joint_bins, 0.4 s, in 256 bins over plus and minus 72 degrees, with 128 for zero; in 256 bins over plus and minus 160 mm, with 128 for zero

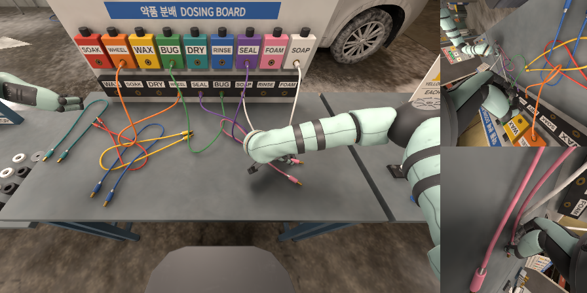R joints 86 47 -97 112 108 -142 128, 440 -242 848, -29 -75 -59, 95 -16 -27, 6, tips 14 33 104, 15 51 92, 4 51 106. L joints 20 75 20 116 127 -88 -68, 474 349 1075, 80 1 -60, 18 95 27, 0, tips 15 -31 91, 15 -48 92, 5 -37 63. Torso joints 215. Base. Head 0 45. Camera 155 1 1328, 58 0 -81, 0 -100 0

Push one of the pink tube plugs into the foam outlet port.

131 132 127 135 127 129 125 0 127 128 128 128 128 128 128 128 128 128 128 128 128 128 128 128 1 128 128 128 128 128 128 128 128 128 128 128 128 128 128 128
